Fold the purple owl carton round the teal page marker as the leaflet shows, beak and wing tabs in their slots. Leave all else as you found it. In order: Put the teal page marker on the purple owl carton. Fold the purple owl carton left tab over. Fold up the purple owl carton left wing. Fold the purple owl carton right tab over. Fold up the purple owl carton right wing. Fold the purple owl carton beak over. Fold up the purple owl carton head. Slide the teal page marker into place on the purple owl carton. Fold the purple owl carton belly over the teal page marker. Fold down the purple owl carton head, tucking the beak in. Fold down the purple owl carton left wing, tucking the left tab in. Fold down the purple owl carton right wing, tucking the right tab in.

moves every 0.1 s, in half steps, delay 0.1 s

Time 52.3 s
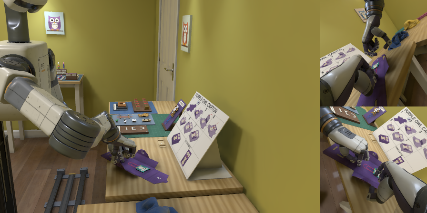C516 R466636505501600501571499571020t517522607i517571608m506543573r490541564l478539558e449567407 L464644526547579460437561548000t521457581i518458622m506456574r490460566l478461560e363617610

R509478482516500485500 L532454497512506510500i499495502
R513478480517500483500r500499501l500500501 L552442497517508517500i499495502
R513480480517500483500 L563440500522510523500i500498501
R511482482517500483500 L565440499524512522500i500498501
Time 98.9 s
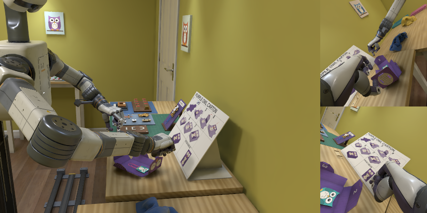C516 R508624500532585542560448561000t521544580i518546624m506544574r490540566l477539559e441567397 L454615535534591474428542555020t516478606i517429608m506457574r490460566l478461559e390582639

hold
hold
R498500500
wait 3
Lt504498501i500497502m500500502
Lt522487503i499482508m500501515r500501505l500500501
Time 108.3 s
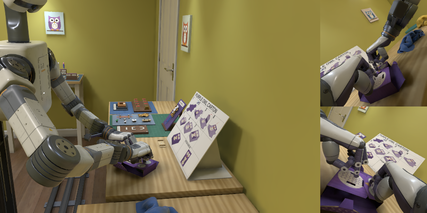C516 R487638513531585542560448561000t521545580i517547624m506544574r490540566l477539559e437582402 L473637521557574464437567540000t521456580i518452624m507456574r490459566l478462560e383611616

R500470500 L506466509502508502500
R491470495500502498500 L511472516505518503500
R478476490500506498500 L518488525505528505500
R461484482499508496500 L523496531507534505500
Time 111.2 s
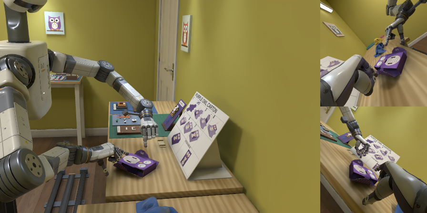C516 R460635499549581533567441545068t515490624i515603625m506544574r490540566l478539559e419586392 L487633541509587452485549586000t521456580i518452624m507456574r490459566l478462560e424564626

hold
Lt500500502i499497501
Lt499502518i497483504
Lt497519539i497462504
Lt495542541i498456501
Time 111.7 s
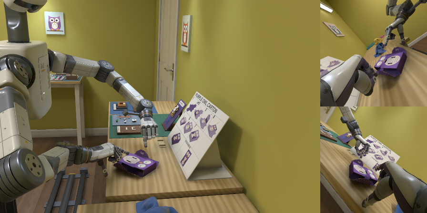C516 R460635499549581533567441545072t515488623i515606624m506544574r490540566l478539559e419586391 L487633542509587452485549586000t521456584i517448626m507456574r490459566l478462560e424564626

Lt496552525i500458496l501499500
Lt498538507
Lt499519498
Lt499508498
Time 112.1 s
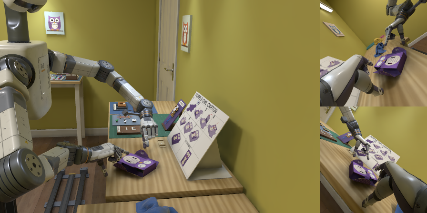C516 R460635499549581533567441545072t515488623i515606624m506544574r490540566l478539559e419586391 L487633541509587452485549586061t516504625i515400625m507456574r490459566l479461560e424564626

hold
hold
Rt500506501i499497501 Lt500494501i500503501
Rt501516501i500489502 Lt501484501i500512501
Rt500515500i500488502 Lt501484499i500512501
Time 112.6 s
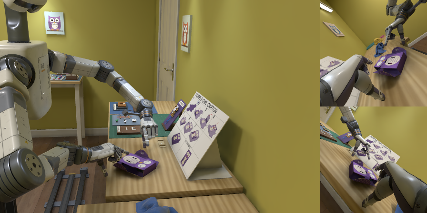C516 R460635499549581533567441545070t515489623i515605624m506544574r490540566l478539559e419586391 L487633541509587452485549586069t515511623i515397625m507456574r490459566l479461560e424564626

Rt500512495i500487498 L502500500t500487494i500511497
Rt500510489i500490493 Lt500489487i500509489
Rt501511484i500489486 Lt501489484i501512482
Rt501510487i501489485 Lt501489488i501510485
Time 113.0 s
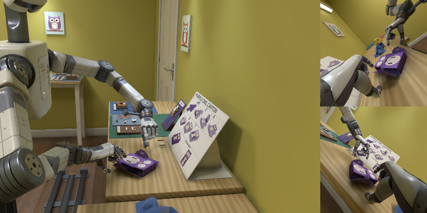C516 R460635499549581533567441545043t515508620i515588623m506544574r490540566l478539559e419586391 L487633541509587452485549586041t515491618i515414622m507456574r490459566l479461560e424565626

Rt501513492i501490489 Lt501487494i501510492
Rt501510497i502490495 Lt500493499i500504500
Rt501511499i501491499 Lt500498499i501504499m500500499r500500499l500500499
Rt500502500i500499499 Lt500500499i501505500m499500500l500501500
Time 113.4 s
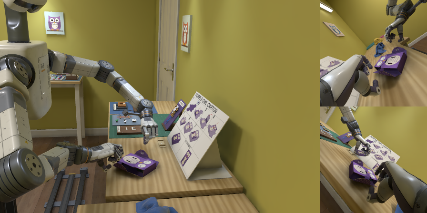C516 R460635499549581533567441545022t517522607i516574608m506544574r490540566l478539559e419586391 L487633541509587452485549586021t517477607i516426608m507456574r490459566l479461560e424565626

Rt499499499i500498499m500500499r500500499l501501499
Rt500500499i501495500m500499500r500501500l501500500 Lt500499500
Rt500501500i500495501m500499500 Lt500501500i500501499
Rt501503500i501495500m500500501r500500501l500500501 Lt500497499i500504498m500500499r500500499l500499499
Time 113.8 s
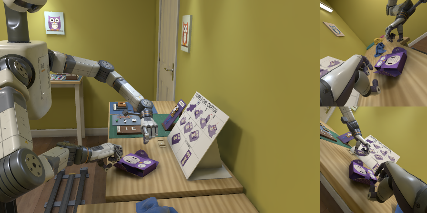C516 R460635499549581533567441545017t517525606i517569607m506544574r490540566l479539559e419586391 L487633541509587452485549586018t517477606i517431608m506456574r490460566l479462560e424565626

Rt500501500i500499499 Lt500501500i500501500m501500500r500500501l500499500
Rt500502499i500497498m500501499r500500499l500500499 Lt500497500i500503500m501500499r500500499l500499499
Rt500500501i500499500m500501500r500500499l501500500 Lt501499501i500499501m500500501r500500501l501500500
Rt500501500i500497500m500500499l500500499
Ri500500501m500500501l500500501
Rt500502500
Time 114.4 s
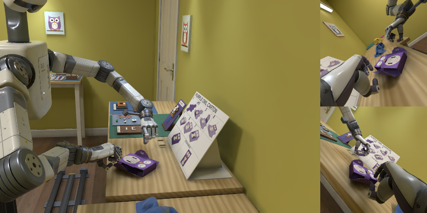C516 R460635499549581533567441545011t517528606i518564607m506544574r490540566l479539559e419586391 L487633541509587452485549586015t517475607i517432608m506456574r490460566l479461559e424565626

R500502500r500500501 L500502500
hold
R500502500 L500502498
R500504500 L500504500
hold
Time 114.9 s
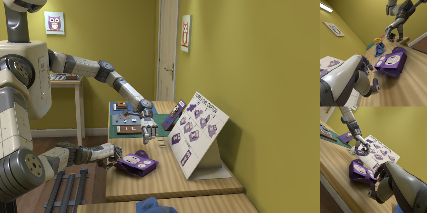C516 R460635499549581533567441545009t517530606i518565608m506544574r490540566l478539560e419587392 L487634541509587452485549586015t518475607i517432608m506456575r490460566l479461559e424565626

R500504500 L500504500
R500506500 L500506500
R500508500 L500508500
R500508500 L500508500
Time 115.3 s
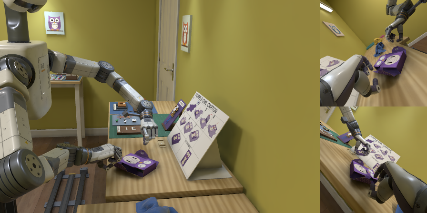C516 R460636499549581533567441545009t517530606i518565608m506544574r490540566l478539560e419587392 L487635541509587452485549586015t518475607i517432608m506456575r490460566l479461559e424565625

R500506500 L500508500
R500508500 L500508500
R500508500 L500508500
R500510500 L500510500
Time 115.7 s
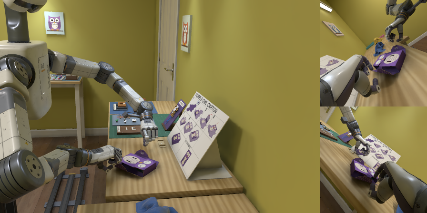C516 R460637499549581533567441545009t517530606i518565608m506544574r490540566l478539560e419588392 L487636541509587452485549586015t518475607i517432608m506456575r490460566l479461559e424566625

R500510500 L500510500
R500512500 L500512500
R500512500 L500512500
R500512500 L498514500
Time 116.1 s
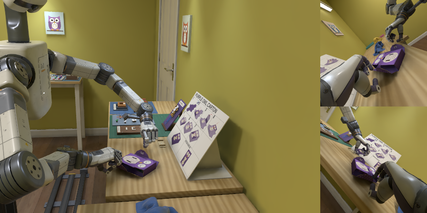C516 R460640499549581533567441545009t517530606i518565608m506544574r490540566l478539560e418589393 L487638541509587452485549586015t518475607i517432608m506456575r490460566l479461559e424568624

R500514500 L498512500
R498514500 L500514500
R498514500 L502514500
R500510500 L500510500
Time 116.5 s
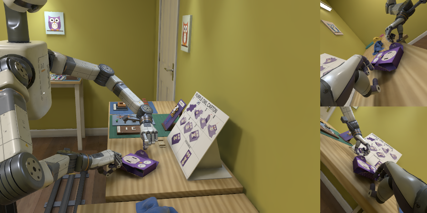C516 R459642499549581533567441545009t517530606i518565608m506544574r490540566l478539560e418590393 L487641541509587452485549586015t518475607i517432608m506456575r490460566l479461559e424570623

L500504500
hold
hold
R503504508 L495506493
R509504515502500500500 L491510485
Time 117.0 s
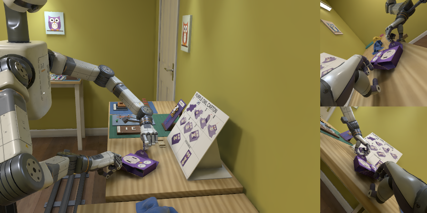C516 R459644499549581533567441545009t517530606i518565608m506544574r490540566l478539560e418590393 L487642541509587452485549586015t518475607i517432608m506456575r490460566l479461559e424571623

R514496522 L486504480
R516486524 L486492480i500499500
R516484526e521506519 L484488478
R518486525e523504518 L484488476
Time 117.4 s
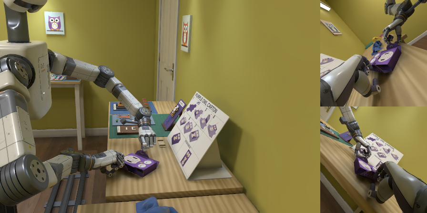C516 R462643503549580534567440544009t517530606i518565608m506544574r490540566l478539560e420592396 L485643538509587452485549586015t518475607i517432608m506456575r490460566l479461559e424571623

R518490525 L484494476
R516496524 L484498478
R516500524 L485500480
R514502522 L487502482
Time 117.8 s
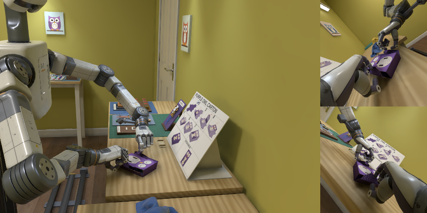C516 R465641507549580534567440544009t517530606i518565608m506544574r490540566l478539560e424594400 L482641534509587452485549586016t518475607i517431608m506456575r490460566l479461559e424570623

R513502518 L489502484i499500500
R511500516 L489500484
R508502509
Rt501498501 L497500496
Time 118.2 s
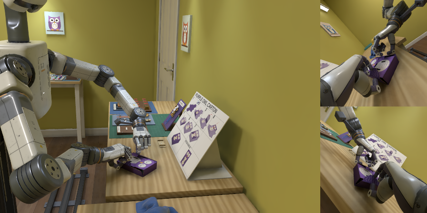C516 R468641512549580534567440544009t517530606i518565608m506544574r490540566l478539560e426596403 L479641530509587452485549586016t517475607i517431608m506456575r490460566l479461559e424570623

hold
hold
Rt500497502 L502500502t500499499
L505500503
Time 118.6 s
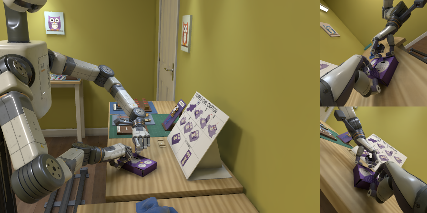C516 R468641512549580534567440544008t518531605i518565608m506544574r490540566l478539560e426596404 L479641529509587452485549586016t517475607i517431608m506456575r490460566l479461559e424570623

L505500505
Rt500496502
L503500504
Rt500496503i499500500 Lt500500501
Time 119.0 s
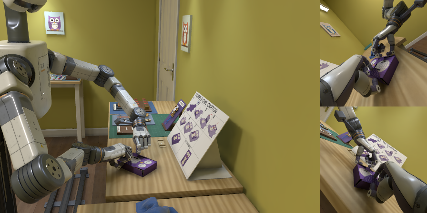C516 R468641512549580534567440544009t518530605i518565608m506544574r490540566l478539560e426596404 L479641530509587452485549586015t517474606i517431608m506456575r490460566l479461559e424570623

Rt500497502
R500500502t500501500
Rt500502499
Rt500502499 Li500501500
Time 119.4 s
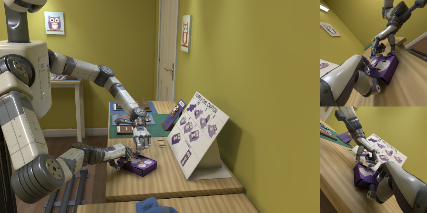C516 R468641512549580534567440544012t518527608i518565608m506544574r490540566l478539560e426596404 L480641530509587452485549586015t517474607i517431608m506456575r490460566l479461559e424570623

Rt500502499
R500500500 L498500498
Rt500502499 Lt500500499
Rt500502499
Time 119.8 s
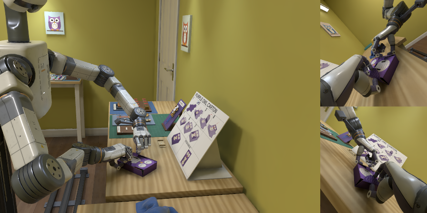C516 R468641512549580534567440544011t517528607i517565608m506544574r490540566l478539560e426596404 L480641530509587452485549586015t517475607i517432608m506456575r490460566l479461559e424570623

Rt500502499 Li500499500
Rt500502499
hold
L500502502
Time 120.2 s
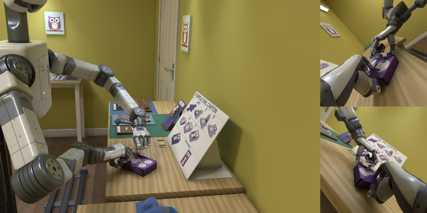C516 R468641512549580534567440544010t517529606i517565608m506544574r490540566l478539560e426596404 L479641530509587452485549586016t517475606i517431608m506456575r490460566l479461559e424570623

L502504502
L502504502
L500504502i500501500
L500506500
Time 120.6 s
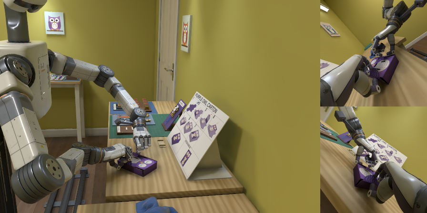C516 R468641512549580534567440544009t517530606i517565608m506544574r490540566l478539560e426596404 L480642530509587452485549586016t517475606i517431608m506456575r490460566l479461559e424571623

Rt501501500 L500506500t500500501
L500504498
L498504498
L498504498
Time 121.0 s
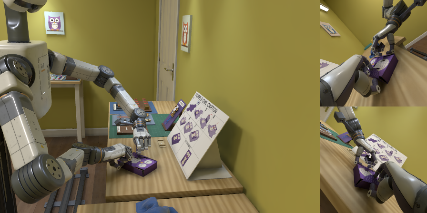C516 R468641512549580534567440544009t518530606i517565608m506544574r490540566l478539560e426596404 L479642531509587452485549586016t517475606i517432608m506456575r490460566l479461559e424571623

L497504496
R500500502t500499500 L497504496
R502500502 L497506496
R503500504
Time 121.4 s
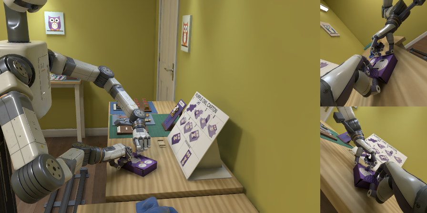C516 R468641512549580534567440544009t518530606i517565608m506544574r490540566l478539560e426596404 L479643530509587452485549586016t517475607i517431608m506456575r490460566l479461559e424572623

L500504498
R502502502i500499499 Lt501499499
hold
Rt500500501
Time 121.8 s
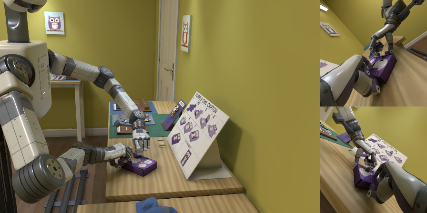C516 R469641513549580534567440544010t518529606i517565608m506544574r490540566l478539560e426596404 L479644530509587452485549586016t516475607i517431608m506456575r490460566l479461559e424572622

hold
Lt502499500
hold
Rt500501500i499500501
hold
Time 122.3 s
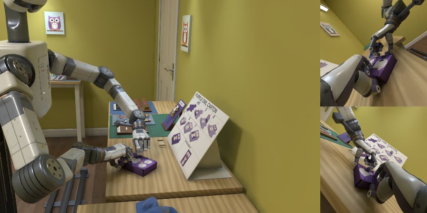C516 R469641513549580534567440544010t517529607i518564607m506544574r490540566l478539560e426596404 L479644530509587452485549586016t517475606i517431608m506456575r490460566l479461559e424572622

hold
R500504500
Rt500501499
R500506500
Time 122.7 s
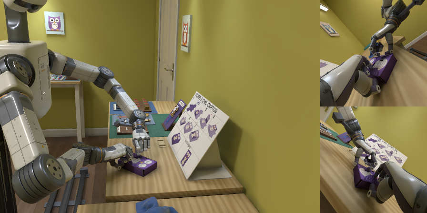C516 R469641513549580534567440544010t517529607i517565608m506544574r490540566l478539560e426596404 L479644530509587452485549586016t517475606i517431608m506456575r490460566l479461559e424572622

R500506502
R500506502
hold
R502504502t500499500i500500499
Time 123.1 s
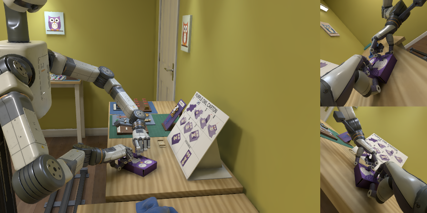C516 R469642513549580534567440544009t517530606i517565608m506544574r490540566l478539560e426597405 L479644530509587452485549586016t517475606i517431608m506456575r490460566l479461559e424572622

R502504502
R502506502
Lt500499500i499501501
R503504504t501500501
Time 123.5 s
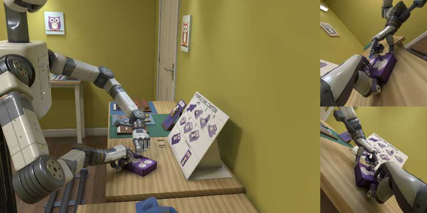C516 R469643513549580534567440544010t517529606i518565607m506544575r490540566l478539560e426597405 L479644530509587452485549586016t517475606i517431608m506456575r490460566l479461559e424572622

R503504504i500499500
hold
Lt501499499
hold
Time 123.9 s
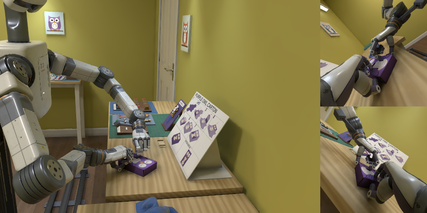C516 R469644513549580534567440544010t517529606i518565607m506544575r490540566l478539560e426598406 L479644530509587452485549586015t517475607i517432608m506456575r490460566l479461559e424572622

R502504502 Li500500499
Ri500499501
hold
hold
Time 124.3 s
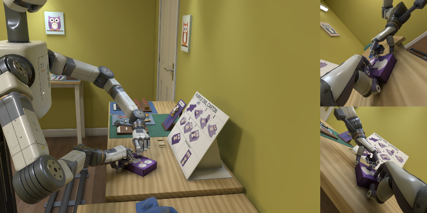C516 R469644513549580534567440544010t518529606i518565607m506544575r490540566l478539560e426598406 L479644530509587452485549586015t517474606i517431608m506456575r490460566l479461559e424572622

R497496496t499490502i498510500 L505490505t499509501i498490500
R495490493t499481508i497521508 L508476511t498517509i497481509
R494478491t496481508i497519507e504486489 L506460513500498500500i498485509
R495468493t497489505i499511506 L498452512498494500500t498509506i499493506
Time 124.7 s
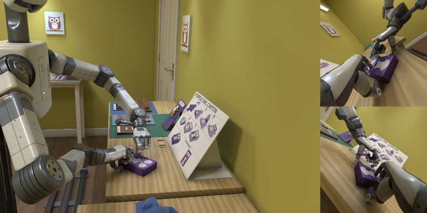C516 R469643513549580534567440544030t517516612i515579613m506544575r490540566l478539560e426597405 L480641531509587452485549586033t516485611i515418613m506456575r490460566l479461559e424571623

R498464488t497496502 L490460522498482498500t498503502
R499464482500498500500 L484472535498472498500t500501501
R498466464498496500500t500500501 L479478542497464496500t500500501
R497468448498492500500t501500500i500499500 L477478544495462497500
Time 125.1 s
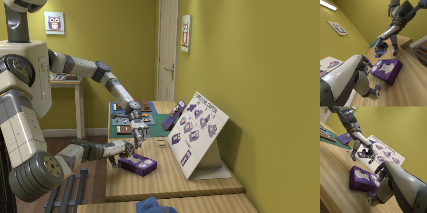C516 R468635509549580534567440545040t513509615i515585616m506544575r490540566l478539560e426593401 L478633536516586452473550582040t515491615i515415616m506456575r490460566l479461559e418566630

R498470438500492500500 L477478544495462497500
R497472436500492500500t501500500e476432441 L477478542498462498500
R497476444498494500500 L478480538498464498500
R498478454498494502500 L482484536498468498500
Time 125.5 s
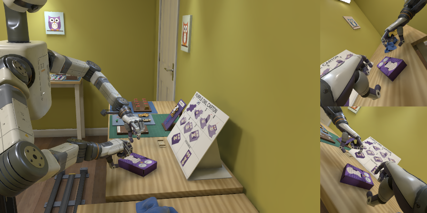C516 R467629497547581536564441549040t515509615i515584616m506544575r490540566l478539560e422581390 L474629545530585457453553571040t515491616i515415616m506456575r490460566l479461559e402568640

R498484464500496502500 L487488529498476498500
R500488474500496500500 L492490522498482498500
R500496486500498500500 L496494511
L499498504500496500500
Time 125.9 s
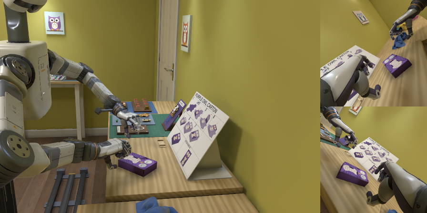C516 R467626490545581537563441551040t515509616i515584616m506544575r490540566l478539560e417572383 L471626551538584461443554561040t515491616i515415616m506456575r490460566l479461559e390571644

hold
hold
R500500500
hold
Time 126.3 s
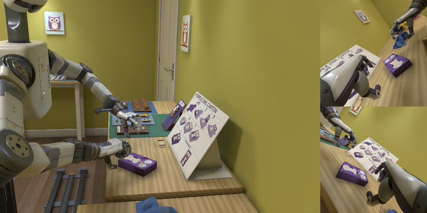C516 R467626490545581537563442551040t515509616i515584616m506544575r490540566l478539560e417572383 L471626551538584462442554561040t515491616i515415616m506456575r490460566l479461559e389571644

hold
hold
hold
hold
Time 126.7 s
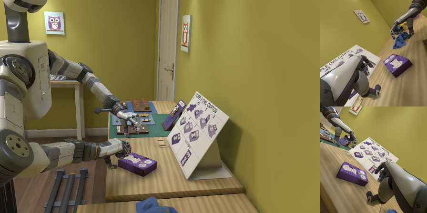C516 R467626490545581537563442551040t515509616i515584616m506544575r490540566l478539560e417572383 L471626551538584462442554561040t515491616i515415616m506456575r490460566l479461559e389571644

hold
hold
hold
hold
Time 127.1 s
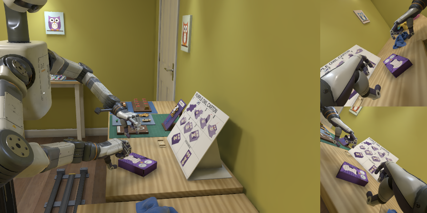C516 R467626490545581537563442551040t515509616i515584616m506544575r490540566l478539560e417572383 L471626551538584462442554561040t515491616i515415616m506456575r490460566l479461559e389571644

done
